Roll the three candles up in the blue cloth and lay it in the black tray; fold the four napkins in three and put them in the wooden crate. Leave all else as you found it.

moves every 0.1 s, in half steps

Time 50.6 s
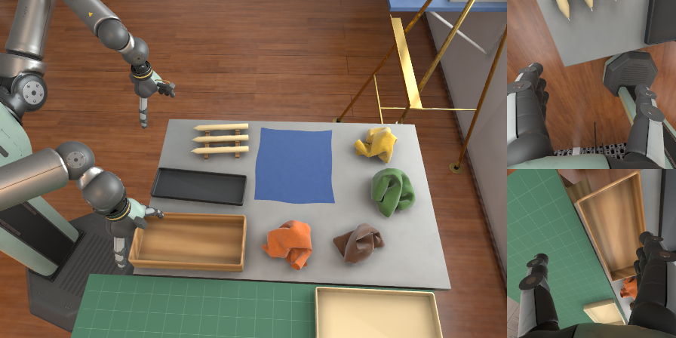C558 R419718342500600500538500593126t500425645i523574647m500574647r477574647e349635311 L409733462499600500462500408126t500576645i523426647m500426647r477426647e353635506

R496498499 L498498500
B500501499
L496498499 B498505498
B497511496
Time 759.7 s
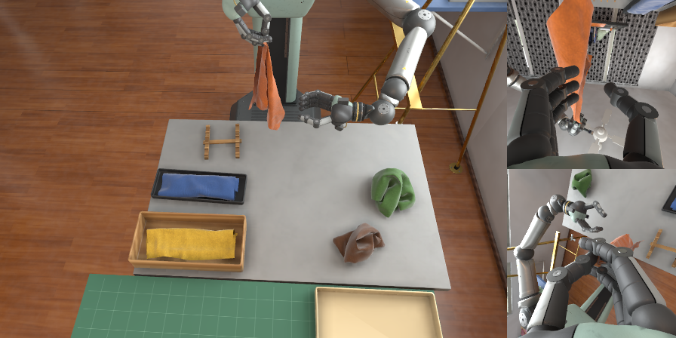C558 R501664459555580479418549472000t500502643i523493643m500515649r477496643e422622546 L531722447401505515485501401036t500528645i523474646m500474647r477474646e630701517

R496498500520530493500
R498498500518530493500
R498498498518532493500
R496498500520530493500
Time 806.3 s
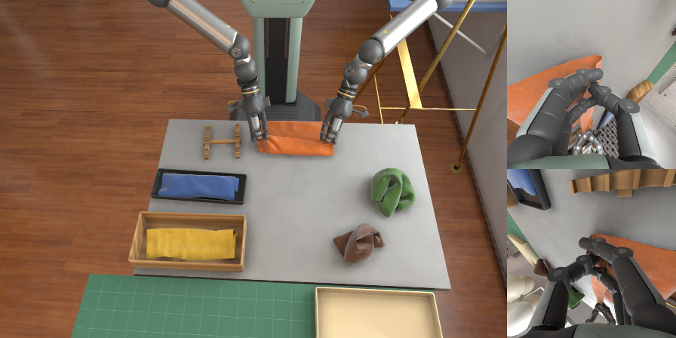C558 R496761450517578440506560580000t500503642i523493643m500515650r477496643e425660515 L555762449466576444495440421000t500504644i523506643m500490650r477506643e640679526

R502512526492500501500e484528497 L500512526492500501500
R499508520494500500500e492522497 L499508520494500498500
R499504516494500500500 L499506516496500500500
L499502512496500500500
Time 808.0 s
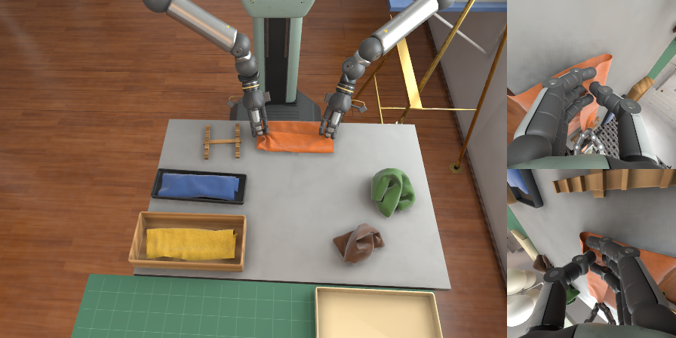C558 R496763458517575436505564577000t500496644i523504646m500512649r477504646e423664514 L555764457465573441495436423000t500506645i523496646m500490649r477496647e644682530

R499496508i500503500m500492496r500503501 L499494508t500504501i500497500m500504496r500497500e500498500
R501496510t500490501i500505500m500497496r500505500 L501494512t500506500i500495500m500500496r500495500e502496504
R501494514t500494500i500502500m500497497r500502500 L501494514t500504500i500498500m500500498r500498500
R499494514502500500500t500495500i500505500m500503499r500505500 L499496514502500500500t500506500i500495500m500496499r500494500
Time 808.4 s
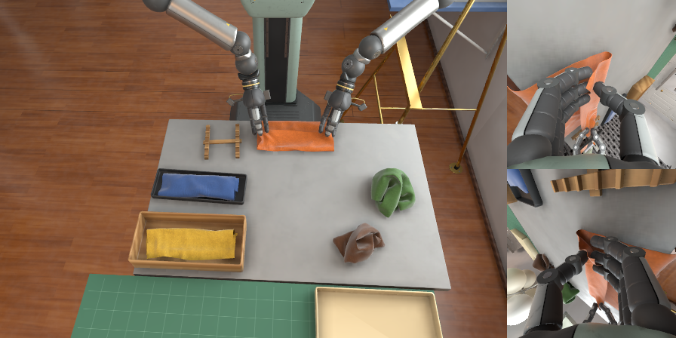C558 R497762460517575436505564577002t500486646i523508646m500506645r477508646e422664515 L555764458465573441495436423002t500512645i523491646m500492645r477492646e645681531

R499494514t500500499i500503500m500505501 L499496514t500502500i500497500m500497501r500497500
R499496512t500498499i500506500m500509502r500506500 L499494512502500500500t500503500i500494500m500494502r500494500
R501496508t500495500i500508500m500510502r500508500 Lt500506500i500492501m500492502r500493501
Rt500492500i500510500m500511501r500510500 L498496504t500508500i500490500m500490501r500490500
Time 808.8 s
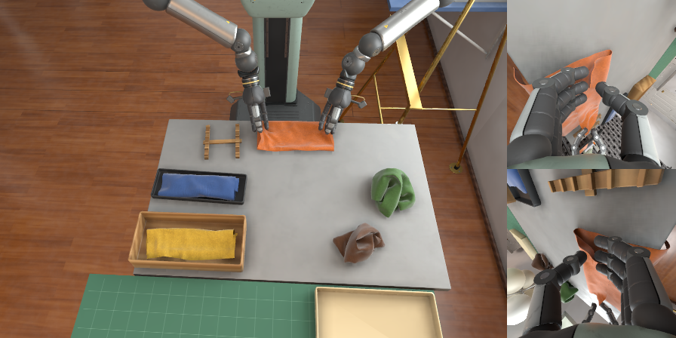C558 R496761462517576437505563577013t500483645i523514646m500513646r477514646e422663515 L555763460465574442495437422012t500516645i523486646m500486646r477486647e645680531

Lt500507500i500493500r500493500
hold
R498498502
hold
R498498504t500499500i500501500m500501500r500501500 L498498504t500501500i500499500m500499500r500499500
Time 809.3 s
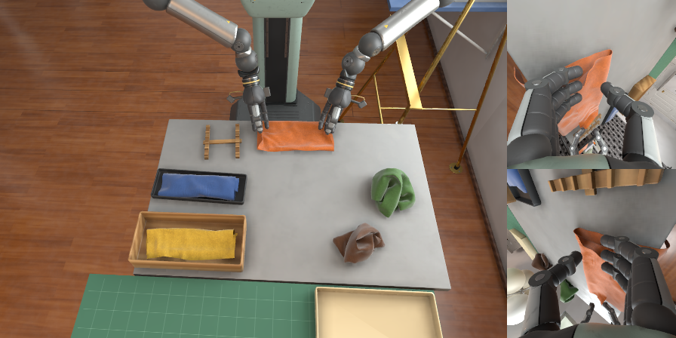C558 R497761462517576437505563577026t500477645i523521646m500521646r477522646e422663515 L555763461465574442495437422026t500523645i523479646m500479647r477479647e645680532

R501492508502500500500 L499492508502498498500
R501486516504502502500t500498500i500502500m500502500r500502500 L499486516504496496500t500501500i500499500m500499500r500499500
R502480524504504504500m500502500 L498480524504494494500t500502500i500498500m500498500r500498500
R502480534506504506500t500498500 L498480534503492492500i500499500m500499500r500499500
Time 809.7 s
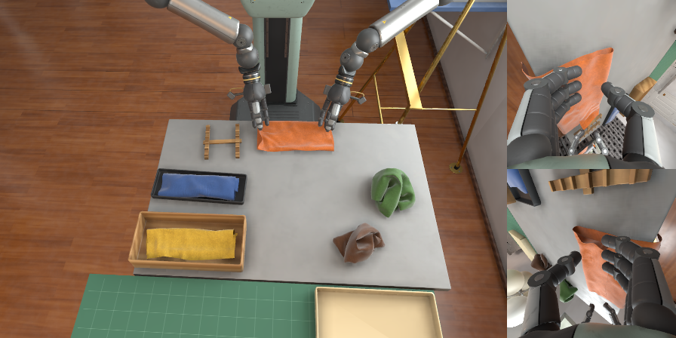C558 R497759465515577439505561579030t500476645i523523646m500523646r477523646e424660515 L555761464469576443495439421028t500524645i523478647m500478647r477478647e644678531

R505488544506504506500t500498500i500502500m500503500r500502500 L499484542503492490500t500503500i500497500m500497500r500497500
R507500552504504504500m500502500e536482494 L495494548503494490500t500501500i500499500m500499500r500499500
R505506554502504504500t500497500i500503500m500503500r500503500 L495500550503494490500t500503500i500497500m500497500r500497500
R505506554502504506500t500498500i500502500m500501500r500501500 L495502552503492490500t500501500i500499500m500499500r500499500
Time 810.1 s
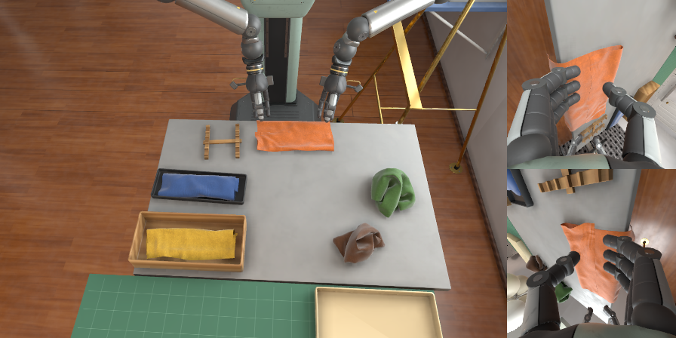C558 R498758475511580441505559581034t500474645i523525646m500525646r477525646e431656514 L555759473477579444495441419033t500526645i523475647m500476647r477476647e641674527

R507506554t500497500i500503500m500503500r500503500 L495500550501492490500t500504500i500496500m500496500r500496500e464474466
R507508552502502504500i500501500m500501500r500501500 L495502548499494490500t500501500i500499500m500499500r500499500e456470463
R505518544496504506500t500495500i500504500m500504500r500505500 L497514540495494490500t500504500i500496500m500496500r500496500
R502530534488506507500t500498500i500501500m500501500r500501500 L498528532489492491500t500501500i500499500m500499500r500499500
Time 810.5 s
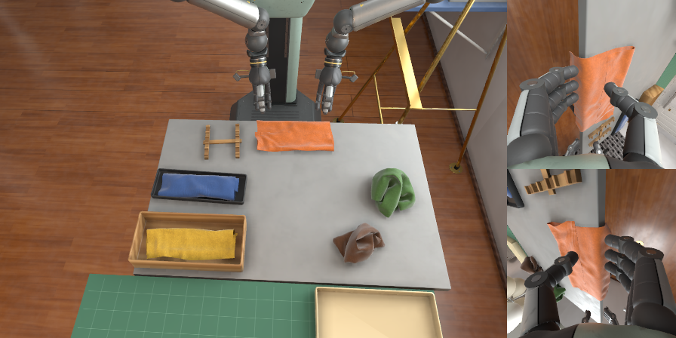C558 R500761485507580441505559580039t500471645i523528647m500528647r477528647e441655512 L555761483486580442495441420038t500528645i523473647m500473647r477473647e632670520

R503540522484506507500t500496500i500504500m500504500r500504500 L499538522484494493500t500504500i500496500m500496500r500496500
R503542512484504507500t500499500i500501500m500502500r500501500e607526485 L499542512482496495500t500501500i500499500m500499500r500499500
R502542502486504505500t500496500i500505500m500505500r500505500e590528490 L498544502486496497500t500504500i500496500m500496500r500496500
R499536492488502503500t500499500i500501500m500501500r500501500 L498538494490498497500t500501500i500499500m500499500r500499500e483552481
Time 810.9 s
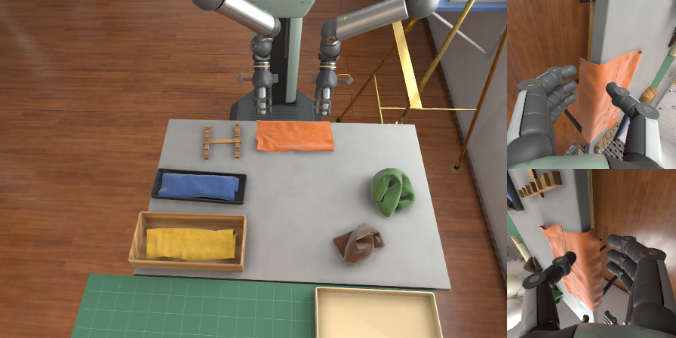C558 R501770487501573432505568573046t500468645i523531647m500531647r477531647e462661508 L555770485491573433496432427043t500531645i523470647m500470647r477470647e620675510

R497530490492502503500t500496500i500504500m500504500r500504500 L495530490492498499500t500504500i500496500m500496500r500496500e500546498
R497520492t500494500i500506500m500506500r500506500 L497520492t500507500i500494500m500494500r500494500
R498510498 L498510498i500494500m500494500r500494500
R498502502498500500500
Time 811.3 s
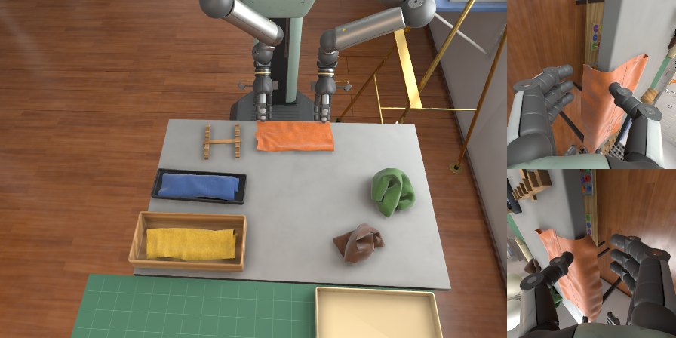C558 R500775485500571430505570571056t500463645i523536647m500536647r477536647e466666507 L555775483492571430496430429054t500536645i523465647m500465647r477465647e621682509

Rm500501500 L496496502498500500500
hold
hold
hold
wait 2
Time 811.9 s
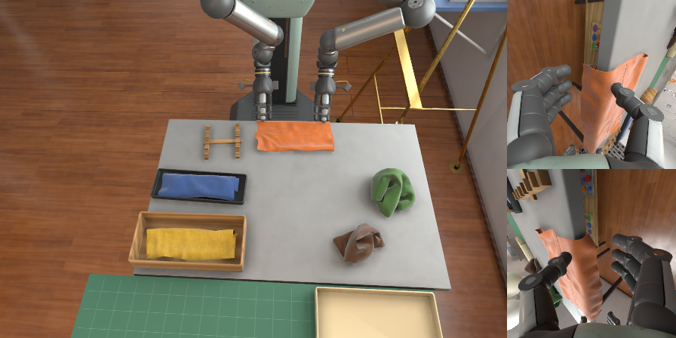C558 R500775485499571429504571570058t500461645i523537646m500537647r477538647e467666507 L555775483492571430496429429057t500538645i523463647m500463647r477463647e621682509

L496496502
hold
hold
hold
R500500500t500499500m500501500 L498500502500500498500t500502500i500498500m500498500r500498500
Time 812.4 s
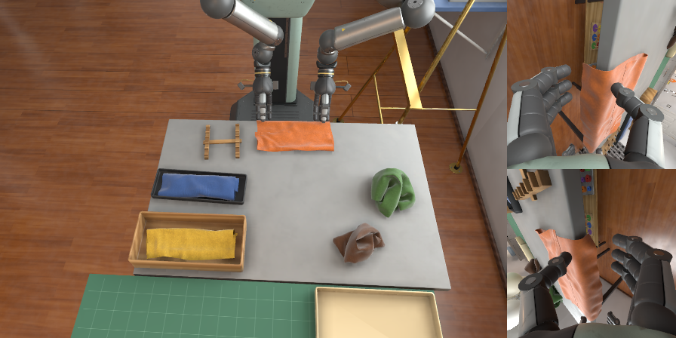C558 R500775485499571429504571570058t500461645i523537646m500537647r477538647e467666507 L555775483492571430496429429058t500538645i523463647m500463647r477463647e621682509

R500500496t500498500i500501500m500502500r500501500 L498502498i500499500
R498502494i500502500r500502500 L498502494t500504500i500496500m500496500r500496500e514512507
R497502492 L498504494t500501500i500499500m500499500r500499500e519516513
R499502492t500497500i500503500m500502500r500503500 L498506494t500504500i500496500m500496500r500496500
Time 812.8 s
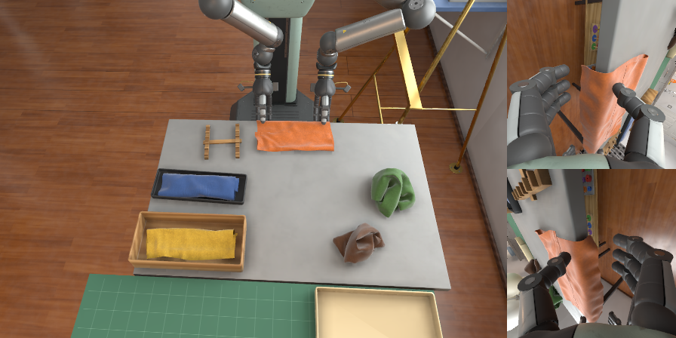C558 R500775484499571429504571570061t500460645i523539646m500539647r477539647e466666507 L555776482492571430496429429063t500541645i523461647m500460647r477461647e622684510

R499500490t500498500i500501500r500501500 L497504490t500502500i500498500m500499500r500499500
R497500488t500497500i500502500m500503500r500502500 L497502488500502498500t500505500i500495500m500495500r500495500
R497500488502502500500i500502500m500502500 L497500488t500502500i500499500m500499500r500499500
R497500488 L497500488t500504500i500497500m500496500r500496500
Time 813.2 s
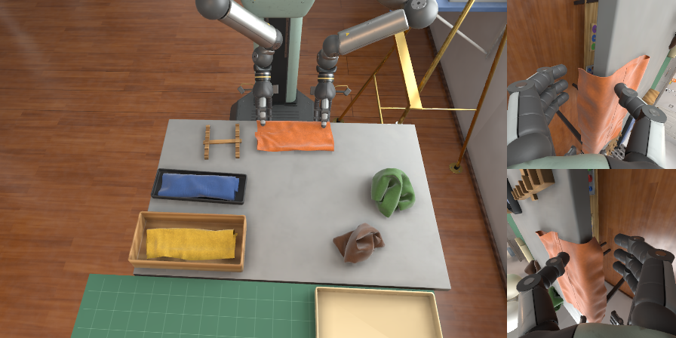C558 R500776481499571429505571571065t500458645i523540646m500541647r477540647e463666506 L555777479492571430495429429068t500544645i523458647m500458647r477458647e624684511

R499498488500500500500m500501500r500502500 L497498488t500502500m500498500r500498500
R499498488r500501500 L497496488t500503500i500497500m500497500r500497500
R497498488 L497496488
R497498488 L497496488
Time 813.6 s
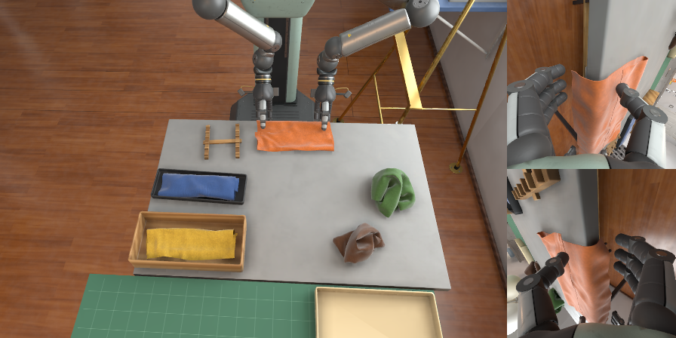C558 R500776478499571430505570571067t500457645i523541646m500542646r477542647e461666506 L555777476492571430495429429074t500546645i523455647m500455647r477455647e625684512

R497498488t500499500i500501500m500501500r500501500 L497496486t500502500i500499500m500499500r500499500
R497498488 L497496488i500499500m500499500
R497498490t500501500i500499500m500499500r500499500e476510498 L497496490t500499500i500501500m500501500r500501500
R498496496 L498496496t500496500i500502500m500502500r500502500
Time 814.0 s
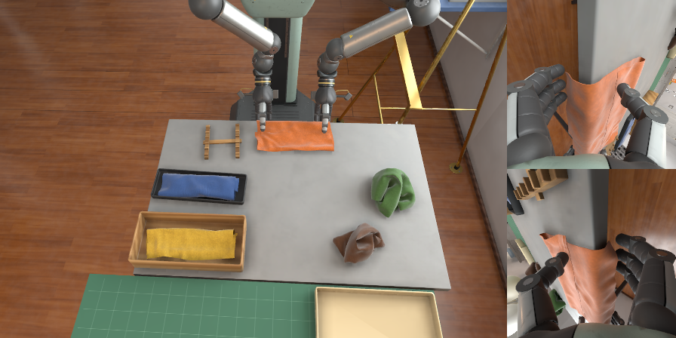C558 R500776475499571430505570571068t500457645i523542646m500542646r477542647e458667506 L554777473492571430495429429075t500547645i523454647m500454647r477454647e626683512

R498494502i500498500m500498500r500498500 L496494502t500499500i500501500m500501500r500501500
R500492506i500499500m500499500r500499500 L499490508t500497500i500504500m500504500r500504500
R501492510t500505500i500498500m500498500r500498500 L499490512t500499500i500501500m500501500r500501500
R501492512t500501500 L499490514t500493499i500504500m500504500r500504500
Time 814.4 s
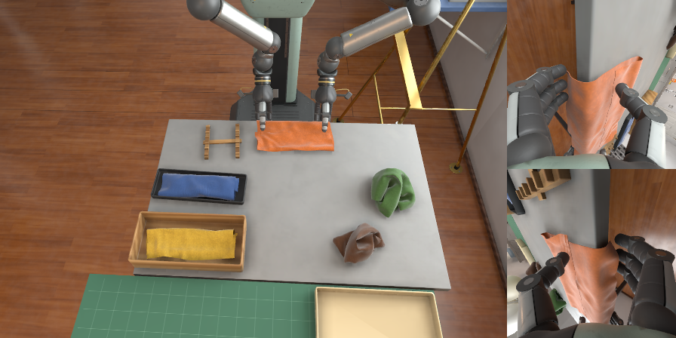C558 R500775475499571430505570571065t500458645i523540646m500541647r477541647e457666506 L554776474492571430495429429070t500545645i523457647m500457647r477457647e626683512

R499492510t500504500i500495500m500495500r500495500 L499488512t500499500i500502500m500502500r500502500
R499492510t500505500i500495500m500495500r500495500 L499488512t500496500i500505500m500505500r500505500
R499492510i500495500m500495500r500495500 L497490512t500495500i500505500m500506500r500505500
R499490510502500500500t500505500i500495500m500495500r500495500 L499490512502498500500t500495500i500505500r500505500
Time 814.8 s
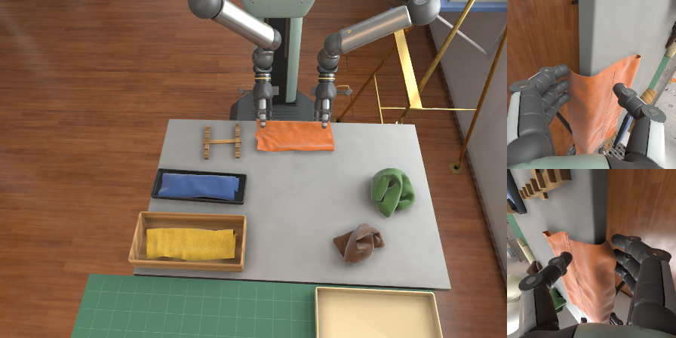C558 R500773477499571430505570571056t500463645i523536647m500536647r477536647e458665506 L554774476492571430495429429062t500541645i523461647m500461647r477461647e625682512

R501490510t500505500i500495500m500495500r500495500 L499490512t500494500i500506500m500506500r500506500
R501490508t500505500i500495500m500495500r500495500 L499490512t500495500i500505500m500505500r500505500
R499490508502500500500t500505500i500495500m500495500r500495500 L499490514t500494500i500506500m500506500r500506500
R499490510t500505500i500495500m500495500r500495500 L499490512502500500500t500495500i500505500m500505500r500506500
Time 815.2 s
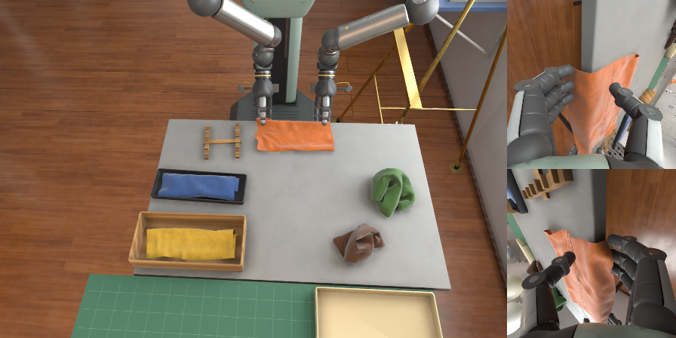C558 R500771479499572431505569572045t500467645i523530647m500530647r477530647e458664507 L555772478493572430495430429050t500535645i523467647m500467647r477467647e623681511

R499492510502500500500t500506500i500495500m500495500r500495500 L497490512504500500500t500494500i500506500m500505500r500507500
R501492510502500500500t500506500i500495500m500495500r500495500 L499490510t500494500i500505500m500505500
R499492508504500500500t500506500i500495500m500495500r500495500 L499490510502500500500t500494500i500505500m500506500r500506500
R499492508t500506500i500495500m500495500r500495500 L499492510502500500500t500494500i500505500m500506500r500506500
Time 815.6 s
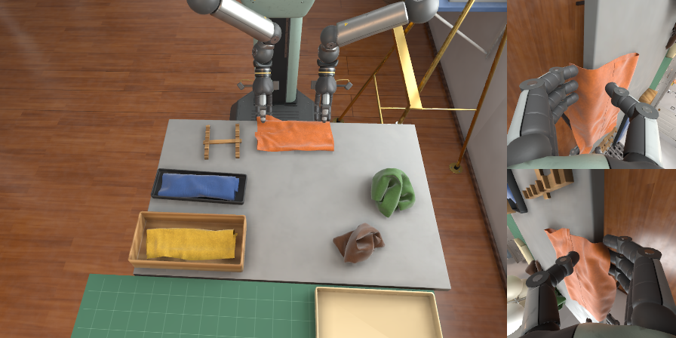C558 R500770480499574432505568573033t500474645i523524647m500524647r477524647e457662507 L555770480492573432495432427038t500529645i523473647m500473647r477474647e623679511

R501492508502500500500t500506500i500495500m500495500r500495500 L499492510502500500500t500494500i500505500m500506500r500506500
R500494506t500502499i500499500m500499500r500499500 L499494508502500498500t500494500i500505500m500506500r500505500
R498496504t500507498i500497499m500497499r500497499 L498496506t500497500i500502500m500501500r500501500
Rt500502500i500499500m500499500r500499500 L498496504502500500500t500494498i500503499m500503499r500504499
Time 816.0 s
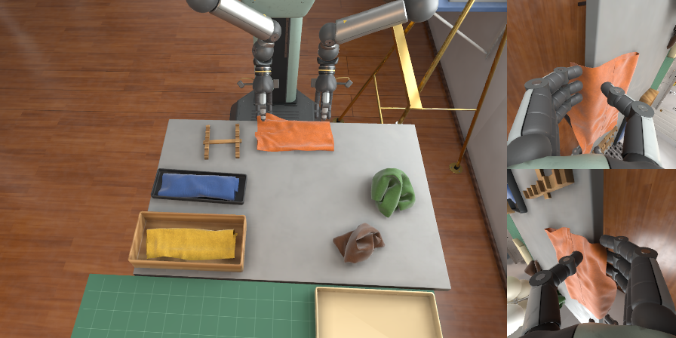C558 R500769481499574433505567574024t500479645i523520646m500521646r477521646e457661508 L555769482493574433495433426025t500523645i523479647m500480647r477480647e621678510

Rt500503500r500498500 Lt500498500i500502500m500502500r500502500
Rt500507498i500496499m500496499r500496499 L498498502t500497499r500502499
Rt500499500i500499500m500499500r500499500 Lt500493498i500504499m500504499r500504499
Lt500499500i500501500m500501500r500501500
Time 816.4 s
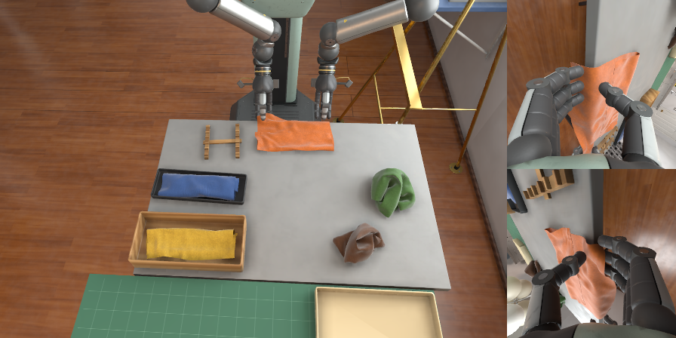C558 R500769481499574433505567574017t500484644i523518646m500518646r477518646e456661508 L555769482493575434495433426019t500519644i523481646m500482647r477483646e622678510

Lt500501501i500501500r500499501
R500498504t500499500 L498498504t500504501i500498500m500497500r500497500
Rt500503500i500499500m500499500r500499500 L498498504498500500500i500499500m500498500r500497500
R498498504t500500501 L498500506t500504500i500497500m500496500r500496500
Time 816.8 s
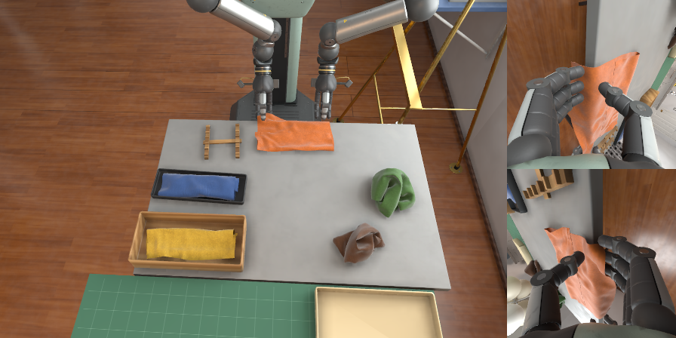C558 R500769482499574433505567574020t500481644i523518646m500519646r477518646e457661508 L555769482493574433495433426021t500520645i523481646m500481646r477481646e622678510

R498500504t500502500i500496500m500496500r500496500 L498502506
R498500504t500503499i500498500m500498500r500498500 L498502506t500504500i500497500m500497500r500497500
R498500504t500501500i500500501m500500501r500500501 L499502508498500500500t500505500i500496500m500496500r500496500
R498500506t500503500i500498500m500498500r500497500 L499504510t500503500m500497500
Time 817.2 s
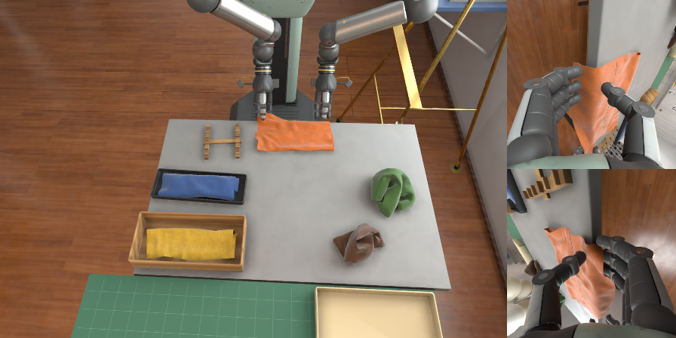C558 R500769482499574433505567574016t500483644i523516646m500516646r477516647e457661508 L555770483492574433495432426029t500524645i523477646m500477647r477477647e621679510

Rt500503501i500495500m500495500r500495500 L499504508498500500500t500505500i500495500m500495500r500495500e494500496
R500500504t500504501r500494500 L498504506t500503500i500497500m500497500r500497500
R498500504t500504500i500495500m500495500r500495500 L498504504498500500500t500506500i500495500m500495500r500495500
R498500504t500505500i500495500m500495500r500495500 L498508502t500503500i500498500m500498500r500498500
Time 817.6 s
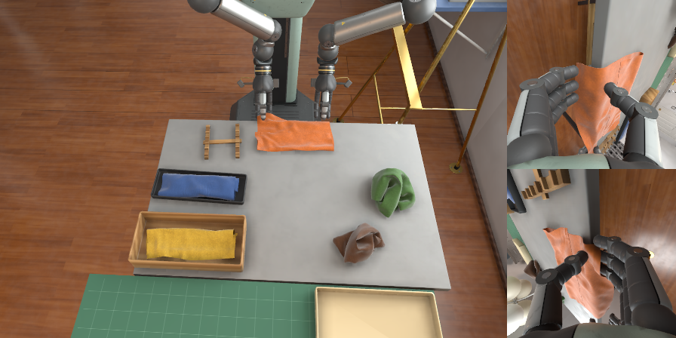C558 R500769483499574433505567574008t500486645i523511647m500512647r477511647e458662508 L555772484492573432495432427038t500529645i523473646m500473647r477473647e620679509

Rt500505500i500495500m500495500r500495500 L498508500496500500500t500505500i500495500m500495500r500495500
Rt500505500i500495500m500495500r500495500 L498508498t500502500i500497500m500498500r500498500
Rt500505500i500495500m500495500r500494500 L498508498498500500500t500505500i500495500m500495500r500495500
Rt500505500i500495500m500494500r500494500 L498508500498500500500t500503500i500498500m500498500r500498500
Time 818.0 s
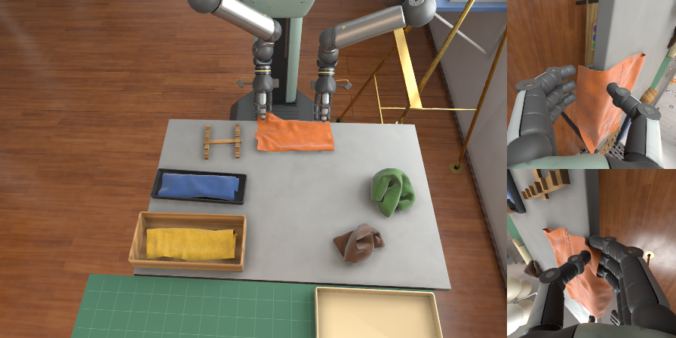C558 R500770483499574433505567574000t500490646i523506647m500508647r477505647e458662507 L555774483492572431495430428046t500532645i523469646m500469647r477469647e621682509

R500498504t500506499i500495500m500493499r500495500 L498508500t500506500i500495500m500495500r500495500
Rt500504498i500499499m500496498r500498499 L498508498498500500500t500503500i500498500m500498500r500498500
Rt500512495i500496498m500492496r500495498 L498508496498500500500t500505500i500495500m500495500r500495500
R498500502t500517492i500493497m500488495r500493497 L497508492t500502500i500498500m500497500r500497500
